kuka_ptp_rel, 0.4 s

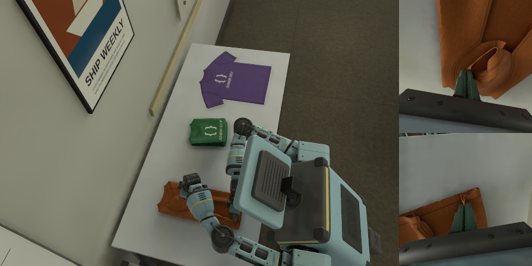R joints 130 27 -95 125 -96 62 -76, 392 16 24, 3 41 -91, 5 91 41, 2. L joints 129 -6 -93 52 77 -75 57, 679 -75 35, 36 -6 -93, 8 100 -4, 2. Torso joints 247. Base. Camera 298 553 1638, 19 -52 -83, -98 -19 -10

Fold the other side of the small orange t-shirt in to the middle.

R: PTP_REL {A1 -0.42, A2 0.69, A3 -0.17, A4 0.37, A5 -0.54, A6 -0.53, A7 -0.30}
R: GRIP(0.0)
L: PTP_REL {A1 -0.58, A2 -0.96, A3 -0.31, A4 -1.08, A5 -0.67, A6 0.54, A7 0.12}
L: GRIP(5.5)
